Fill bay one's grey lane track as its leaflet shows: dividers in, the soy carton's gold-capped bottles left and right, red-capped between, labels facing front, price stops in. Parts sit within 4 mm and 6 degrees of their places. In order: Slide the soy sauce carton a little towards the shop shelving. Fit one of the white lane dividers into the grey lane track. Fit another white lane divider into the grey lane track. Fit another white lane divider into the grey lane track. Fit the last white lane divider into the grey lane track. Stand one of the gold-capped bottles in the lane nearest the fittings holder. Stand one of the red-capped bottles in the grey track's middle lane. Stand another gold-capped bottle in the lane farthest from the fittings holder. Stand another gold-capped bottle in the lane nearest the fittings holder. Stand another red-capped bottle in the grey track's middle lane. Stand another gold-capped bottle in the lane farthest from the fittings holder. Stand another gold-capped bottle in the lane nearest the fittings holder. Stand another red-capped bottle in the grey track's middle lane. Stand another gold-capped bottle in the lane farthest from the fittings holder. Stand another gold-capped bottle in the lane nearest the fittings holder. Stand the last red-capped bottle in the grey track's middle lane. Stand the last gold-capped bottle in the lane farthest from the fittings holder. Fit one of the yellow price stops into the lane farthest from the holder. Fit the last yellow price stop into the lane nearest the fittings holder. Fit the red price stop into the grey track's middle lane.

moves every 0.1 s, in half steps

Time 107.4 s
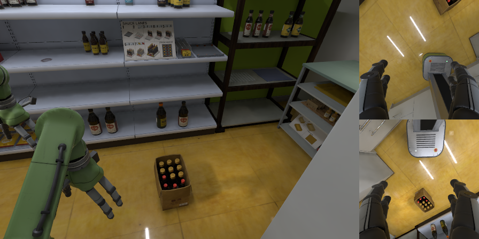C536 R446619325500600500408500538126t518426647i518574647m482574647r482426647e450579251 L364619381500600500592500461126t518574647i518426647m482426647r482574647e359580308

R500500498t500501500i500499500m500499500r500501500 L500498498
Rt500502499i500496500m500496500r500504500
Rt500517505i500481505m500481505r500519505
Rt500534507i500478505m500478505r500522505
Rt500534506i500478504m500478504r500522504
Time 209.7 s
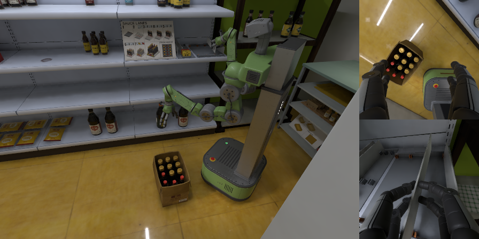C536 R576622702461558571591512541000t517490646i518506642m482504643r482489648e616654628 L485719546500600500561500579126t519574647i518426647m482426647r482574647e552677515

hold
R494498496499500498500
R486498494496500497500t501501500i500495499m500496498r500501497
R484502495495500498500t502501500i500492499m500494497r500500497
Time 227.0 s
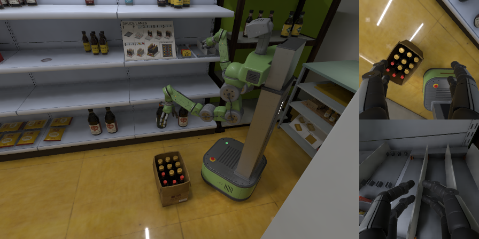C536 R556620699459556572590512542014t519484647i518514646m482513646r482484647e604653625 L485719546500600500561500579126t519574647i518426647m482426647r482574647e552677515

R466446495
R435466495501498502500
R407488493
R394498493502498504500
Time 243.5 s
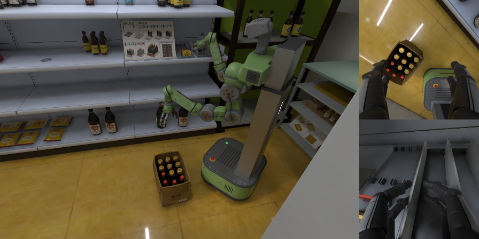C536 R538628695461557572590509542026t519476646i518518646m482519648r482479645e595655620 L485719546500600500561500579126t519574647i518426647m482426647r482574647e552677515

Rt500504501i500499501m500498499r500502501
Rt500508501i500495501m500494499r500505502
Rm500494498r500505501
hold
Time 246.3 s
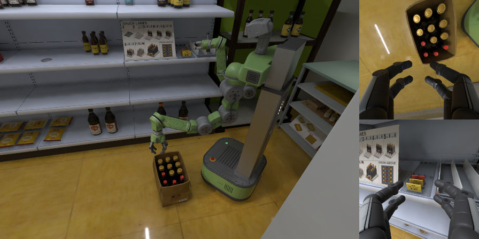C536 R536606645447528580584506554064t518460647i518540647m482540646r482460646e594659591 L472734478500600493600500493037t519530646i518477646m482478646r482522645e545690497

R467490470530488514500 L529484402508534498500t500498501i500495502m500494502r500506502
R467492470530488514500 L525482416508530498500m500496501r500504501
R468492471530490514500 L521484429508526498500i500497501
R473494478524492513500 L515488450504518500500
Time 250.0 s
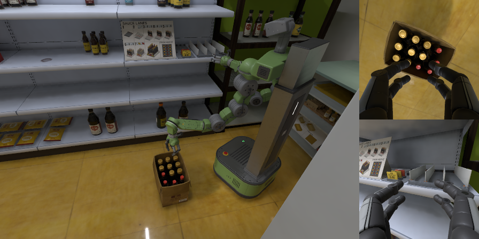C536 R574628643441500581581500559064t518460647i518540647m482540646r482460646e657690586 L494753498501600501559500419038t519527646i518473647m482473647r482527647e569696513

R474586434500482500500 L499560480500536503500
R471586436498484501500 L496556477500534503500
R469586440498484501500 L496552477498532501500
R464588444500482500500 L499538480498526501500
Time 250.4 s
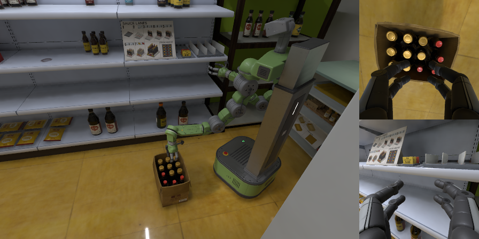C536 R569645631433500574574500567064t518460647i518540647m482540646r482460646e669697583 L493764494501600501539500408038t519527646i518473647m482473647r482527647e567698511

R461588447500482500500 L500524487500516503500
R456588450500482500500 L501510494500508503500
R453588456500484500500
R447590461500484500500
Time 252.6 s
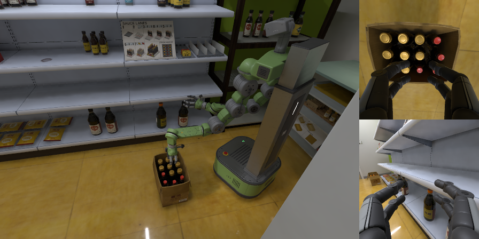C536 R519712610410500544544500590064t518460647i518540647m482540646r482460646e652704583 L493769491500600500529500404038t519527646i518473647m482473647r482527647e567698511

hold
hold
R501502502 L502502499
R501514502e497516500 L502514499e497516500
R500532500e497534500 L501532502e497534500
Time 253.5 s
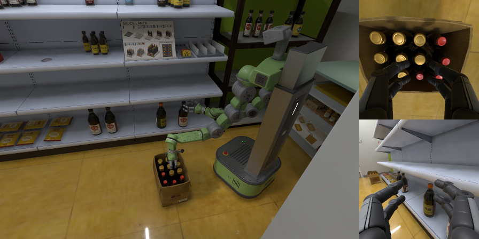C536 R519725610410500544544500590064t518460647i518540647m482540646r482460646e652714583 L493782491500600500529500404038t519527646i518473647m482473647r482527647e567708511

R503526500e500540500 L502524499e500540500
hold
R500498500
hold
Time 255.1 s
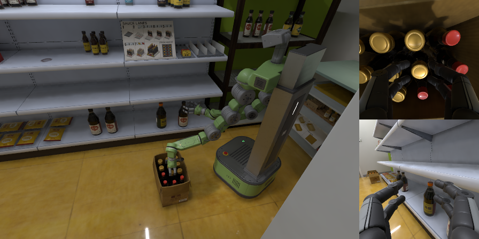C536 R519727610410500544544500590064t518460647i518540647m482540646r482460646e652719583 L493802491500600500517500401038t519527646i518473647m482473647r482527647e564713510

L503518500
L501508502
hold
hold
Lt500499500i500502500m500501500r500499500
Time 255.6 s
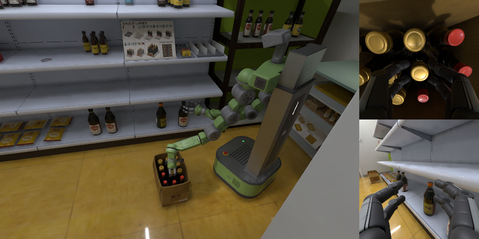C536 R519727610410500544544500590064t518460647i518540647m482540646r482460646e652719583 L493803491500600500517500401038t519527646i518473647m482473647r482527647e563713510

Lt500494500i500507500m500506500r500493500
Lt500488500i500512500m500512500r500488500
Lt500488500i500512500m500512500r500488500
Lt500495498i500509497m500508497r500491497
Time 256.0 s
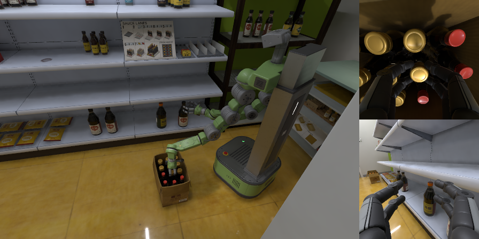C536 R519727610410500544544500590064t518460647i518540647m482540646r482460646e652719583 L493804491500600500517500401020t519518647i518482647m482481647r482519647e563713510

Lt500487493i500522489m500522489r500477489
Lt500478488i500532481m500533481r500467481
L500488500500502500500r500466482
R503496497501500502500 L502476499t499479490i500531483m500532483r500466481
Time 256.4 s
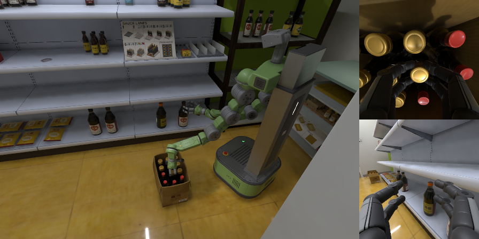C536 R519727610410500544544500590064t518460647i518540647m482540646r482460646e652719583 L494804491501600500516500401014t520515645i518485645m482484645r482518646e563713510

R503494497 L499452498t499477487i500536478m500536478r500462477
L499430498t499474485i500540474m500540474r500458473
L499406498t499472483i500541471m500542471r500456470
L500392497
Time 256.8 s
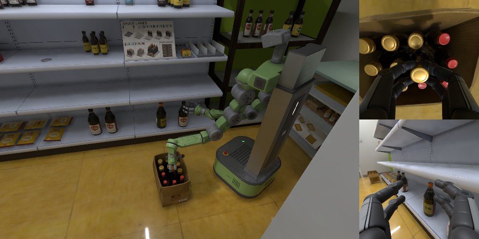C536 R519727610410500544544500590064t518460647i518540647m482540646r482460646e652719583 L494789491500600500516500401010t520512644i518486645m482484645r482518646e567714511

L499384498t498474484
L500384500
L499380498
L499380498
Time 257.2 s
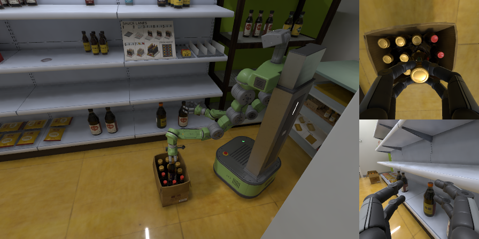C536 R519727610410500544544500590064t518460647i518540647m482540646r482460646e652719583 L494769491500600500516500401010t521512643i518486645m482484645r482518646e569711511

L499380498
L499380498
R503498500 L499380498
L500382500
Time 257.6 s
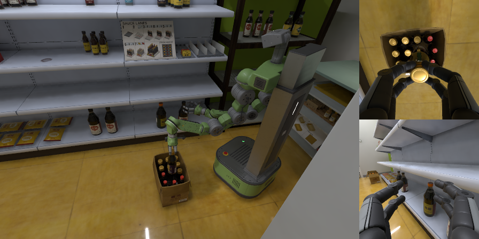C536 R519727610410499544544500590064t518460647i518540647m482540646r482460646e652719583 L494742491500600500516500401010t521512643i518486645m482484645r482518646e566703510

Re500502500 L494396518e484426503
Re500504500 L484416544502502499500e485422513
Re498504501 L475446573502504499500e485434526
L471474594500506500500e483456532
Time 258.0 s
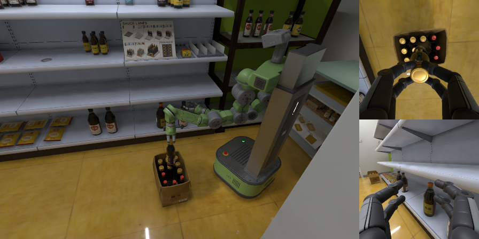C536 R519727610410499544544500590064t518460647i518540647m482540646r482460646e652720583 L490729502500600500514500401010t520512643i518486645m482484645r482518645e563689513

L469488604500506500500e478472536
L466490606501506502500e474480537
L466490606501506502500
L467488605501506502500
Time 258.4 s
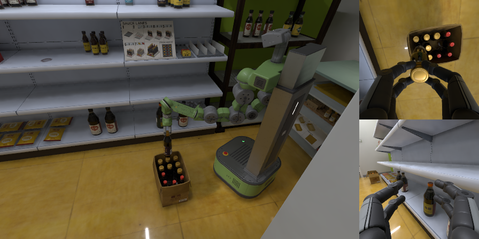C536 R519727610410500544544500590064t518460647i518540647m482540646r482460646e652719583 L483729522501600499510499401010t520512643i518486645m482484645r482518645e558684521

L470488605501506502500
L474486607501506502500
L481484609501506502500
L490482610501508502500
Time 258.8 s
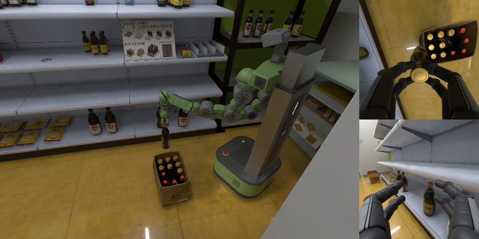C536 R519727610410500544544500590064t518460647i518540647m482540646r482460646e652719583 L477728545501600499506499400010t520512643i518486645m482484645r482518645e551680531

L500482609501508502500
L507480609501506502500
L514478608501506502500
L523474606501508502500
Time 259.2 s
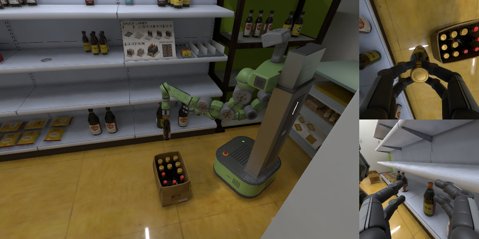C536 R519727610410500544544500590064t518460647i518540647m482540646r482460646e652719583 L479725571501600499500499400010t520512643i518486645m482484645r482518645e549676541

L531474604501508502500
L540474602501508502500e507490549
L548474598500506500500e511492548
L552472597502506499500e515484547
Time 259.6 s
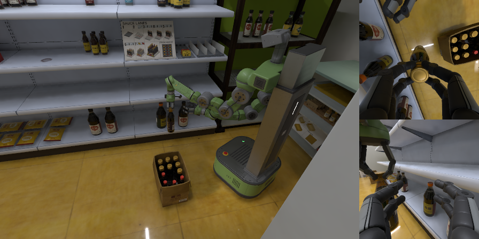C536 R519727610410500544544500590064t518460647i518540647m482540646r482460646e652720583 L486722590500600499495499400010t520512643i518486645m482484645r482518646e551673552

L555470595502508499500e519476544
Re497498500 L558470592501508502500e519474544
L553472583501506502500
L546474571500506500500
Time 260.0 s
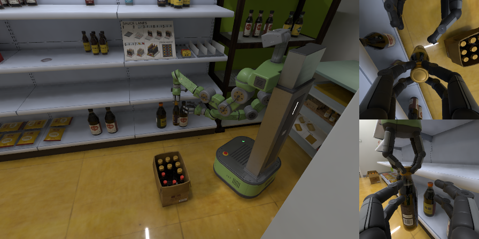C536 R519727610410500544544500590064t518460647i518540647m482540646r482460646e652720583 L497717610500600500490500400010t520512643i518486645m482484645r482518646e555669561

L535480552
L522484533
L513488515e499504511
Le498508504
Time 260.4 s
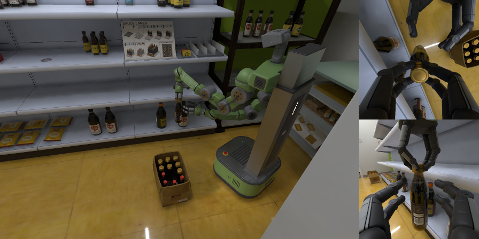C536 R519727610410500544544500590064t518460647i518540647m482540646r482460646e652720583 L502716618500600499489499401010t520512643i518486645m482484645r482518646e557667566

L503492500500502500500
hold
hold
hold
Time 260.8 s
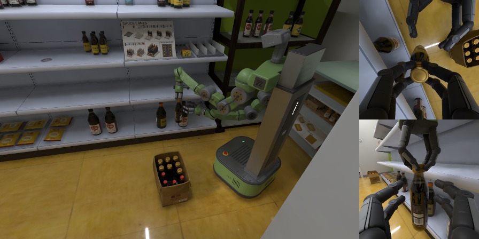C536 R519727610410500544544500590064t518460647i518540647m482540646r482460646e652720583 L502715618500600499488499401010t520512643i518486645m482484645r482518646e557667566

hold
hold
L503490497
hold
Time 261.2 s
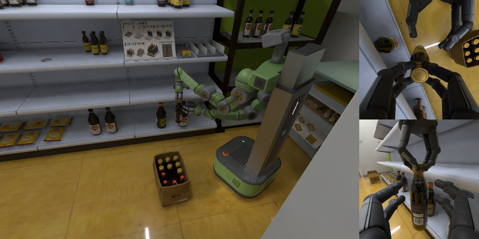C536 R519727610410500544544500590064t518460647i518540647m482540646r482460646e652720583 L502715618500600500488500401010t520512643i518486645m482484645r482518646e557667566

hold
hold
L503492500500498500500
L503492500500492500500
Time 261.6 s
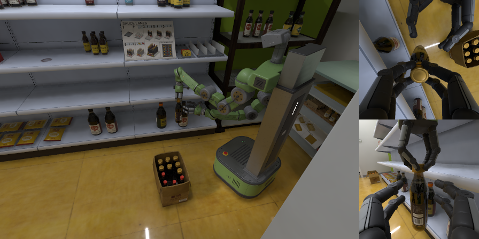C536 R519727610410500544544500590064t518460647i518540647m482540646r482460646e652720583 L502715618501600499489500401010t520512643i518486645m482484645r482518646e557667566

L503490500500482500500
L502490499501466502500
L502492499501450502500
L504494499500432500500e500494500
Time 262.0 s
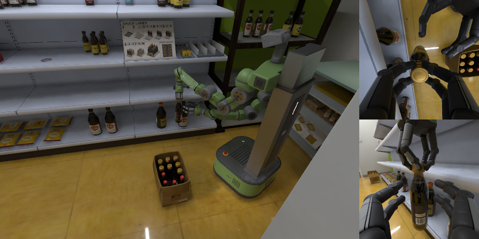C536 R519727610410500544544500590064t518460647i518540647m482540646r482460646e652720583 L502715618500600500518500402010t520512643i518486645m482484645r482518646e557666565

L504492499500416500500
L503490500498402501500e500496503
Re497492500 L502490499498396501500e498504504
L502492499500394500500e497500503
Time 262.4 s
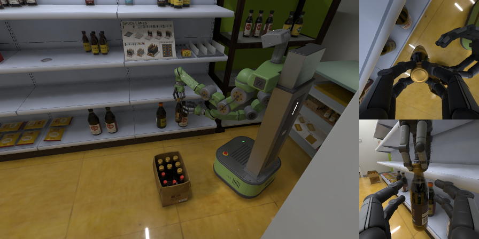C536 R519727610410500544544500590064t518460647i518540647m482540646r482460646e652720583 L502715618500600499579499438010t520512643i518486645m482484645r482518646e557666566

L503492500501394502500e498498501
L504494499498398501500e500496500
L503492500498406501500e498496501
L502490499501422502500
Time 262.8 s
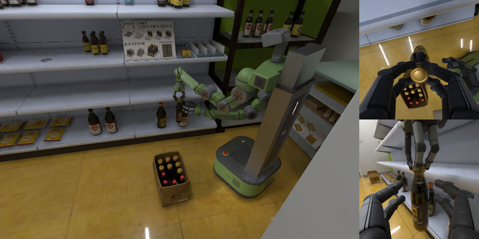C536 R519727610410500544544500590064t518460647i518540647m482540646r482460646e652719583 L502715618500600499600500499010t520512643i518486645m482484645r482518645e557666566

L502492499501438502500e498500501
L503492500500458500500
L503492500500476500500
L503490500500488500500
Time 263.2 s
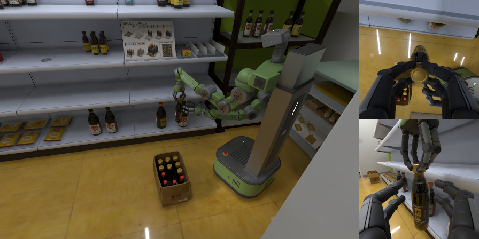C536 R519727610410500544544500590064t518460647i518540647m482540646r482460646e652720583 L502715618500600499594500533010t520512643i518486645m482484645r482518646e557666566

hold
hold
hold
hold
hold
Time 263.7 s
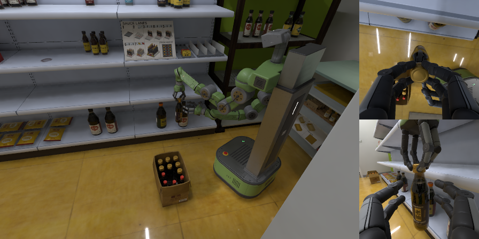C536 R519727610410500544544500590064t518460647i518540647m482540646r482460646e652720583 L502715618500600499594500534010t520512643i518486645m482484645r482518646e557665566

R494498505t500502500i500498500m500498500r500502500
R482498510t500504500i500495500m500495500r500505500
R467498517500502500500t500514498i500480497m500480497r500520497
R455500524t500503500i500497500m500497500r500503500
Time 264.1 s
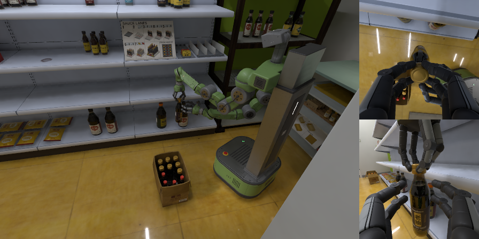C536 R513727613411499545545500589045t518469646i518529646m482529645r482471645e648718583 L502715618500600499594500534010t520512643i518486645m482484645r482518646e557665566

R452498527t500498500i500503500m500503500r500497500
R458498524r500491501
R467498517
R479498509
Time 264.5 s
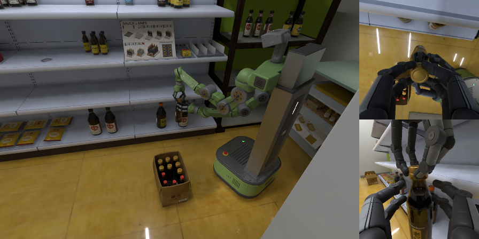C536 R505727617411499545545500589056t518464647i518536646m482537646r482464646e637714585 L502715618500600499594500534010t520512643i518486645m482484645r482518646e557665566

R491498505
hold
hold
hold
hold
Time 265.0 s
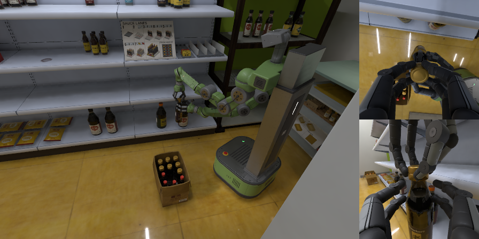C536 R504727618411500545545500589057t518464647i518536646m482537646r482464646e636713585 L502715618500600499594500534010t520512643i518486645m482484645r482518646e557665566

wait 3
Rt500506500i500495500m500495500r500505500
Rt500511500i500489500m500489500r500511500
Rt500512500i500488500m500500501r500512500
Rt500512500i500488500m500501500r500499500
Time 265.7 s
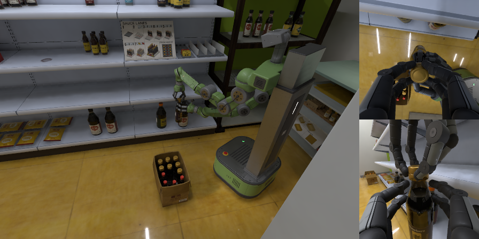C536 R504727618411500545545500589036t518475647i518526646m482537647r482467647e636713585 L502715618500600499594500534010t520512643i518486645m482484645r482518646e557665566

Rt500504500i500492500m500499500r500501500
Rt500506498i500490497m500483497r500514497
Rt500516493i500476490m500468491r500532490
Rt500523488i500468483m500460485r500541483
Ri500469485
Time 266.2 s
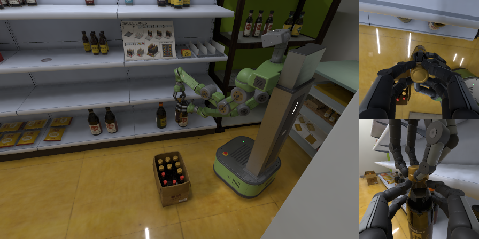C536 R504727618411500545545500589026t518480646i518521645m482534646r482468646e636713585 L502715618500600499594500534010t520512643i518486645m482484645r482518646e557665566

Rt500521490r500539484
L502490499
hold
Rt500522490i500468484m500459484r500541483
Rt500527486i500461478m500453479r500547477 L502494499t498479487i500537475m500538475r500459474
Rt500530484i500458474m500449475r500551473 Lt499492496i500520490m500521490r500476489
Lt499509502i500496500m500498500r500500499
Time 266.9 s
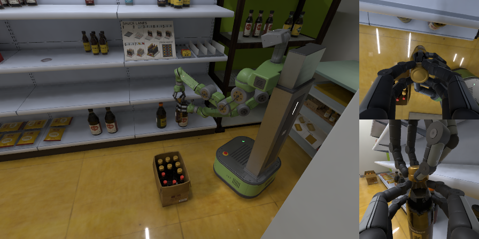C536 R504728618411500545545500589025t518480645i518521645m482534646r482469646e635712585 L502716618500600499594500534010t521512643i518486645m482484645r482518646e557666566

L502492499t499515504i500487502m500489502r500509501
Lt499515503i500485502m500487502r500509501
Lt498512502m500488501r500507500
Lt499503500i500496500m500495500r500505500
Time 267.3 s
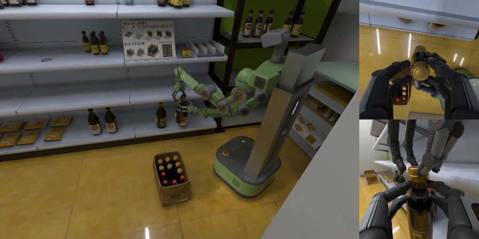C536 R504729618411500545545500589025t518480645i518521645m482534646r482469646e636713585 L502715618500600499594500534040t519529647i518473647m482473647r482528647e557665566

Lt499499500m500499500r500501500
L504494499t500497500i500501500m500502500r500499500
L504484499i500501500r500498500
L504468499m500501500r500498500
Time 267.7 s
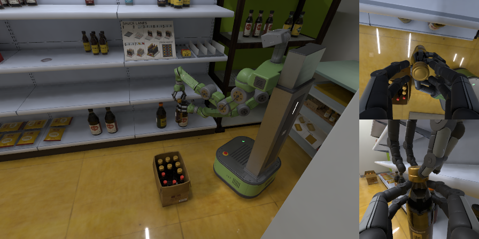C536 R504728618411500545545500589025t518480645i518521645m482534646r482469646e636713585 L502714618500600499594500534039t519527647i518472647m482473647r482528647e557664566

R502492499 L504454499e495482504
R507492496 L503450497e494482505
R518492490 L502460499
R537490482 L502478493500502500500
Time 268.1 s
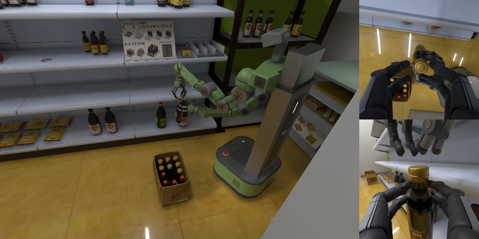C536 R505728617411500545545500589025t518480645i518521645m482534646r482469646e637713585 L502705618500600499594500534038t519527647i518473647m482473647r482527647e556660566

R557488471500500500500 L503498485500508500500
R575476472 L503512469500518500500
R585456484500504500500 L500524450500528500500
R580430506501508502500 L500532438500536500500
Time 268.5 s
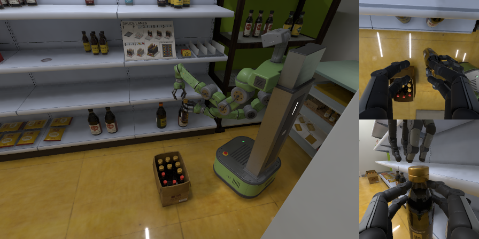C536 R520724612411501546546500589025t518481645i518521645m482534646r482469646e653719583 L502707612500600500598500522038t519527647i518473647m482473647r482527647e558664562

R562410531501512502500 L501536432500538500500
R546400550501514502500e515498503 L501536432500540500500e517534458
R542402556501514502500 L501536432500540500500
R542402556501514502500 L499536430497538500500
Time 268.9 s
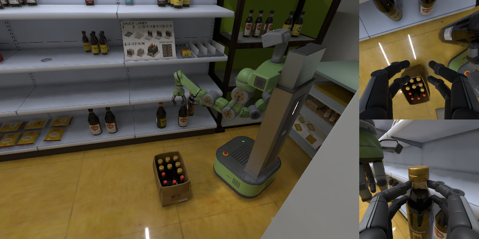C536 R531705621415501553553500585025t518481645i518521645m482534646r482469646e660719584 L502715598500600500600500492038t519527647i518473647m482473647r482527647e561673552

R541396552501514502500 L499534430497538500500
R537394548500514500500 L499534433500540500500
R530392543498514501500e488490505 L499536433500540500500e516532463
R525388539500514503500 L501536432499538498500
